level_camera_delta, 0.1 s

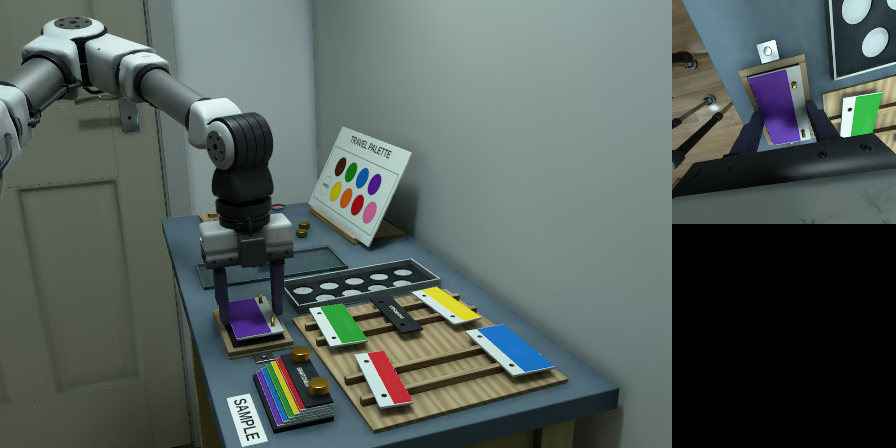R -121 374 782, 0 100 1, 95 0 32, 59. Base. Camera 407, -1 31 95, 100 2 0

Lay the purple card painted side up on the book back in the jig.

R500505500500500500492
